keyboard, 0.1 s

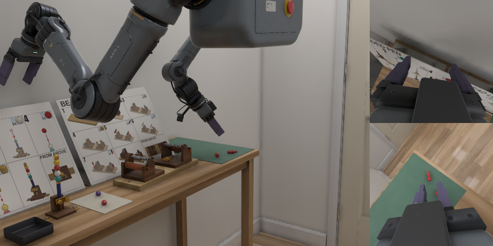R 121 365 1638, 58 81 11, 16 2 -99, 28. L -507 119 1301, -51 85 13, 38 8 92, 94. Base. Camera 464, 0 20 98, 100 2 0

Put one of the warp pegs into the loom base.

R> d7 f12 w4 l1
